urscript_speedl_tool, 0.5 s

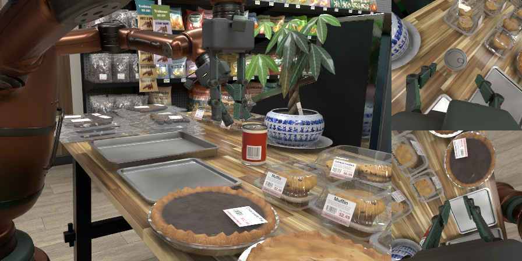R 68 117 756, 2 100 -4, -91 0 -42, 40. L 125 188 1047, 48 82 -30, -53 0 -85, 113. Camera 319, 0 21 98, 100 -1 0

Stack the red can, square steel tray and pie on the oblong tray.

speedl(in_tool([0.000, 0.000, 0.000, 0.00, 0.00, 0.00]), a=5) # right
rq_move(181) # right
speedl(in_tool([0.015, -0.012, 0.121, 0.02, 0.00, -0.02]), a=5) # left
rq_move(64) # left
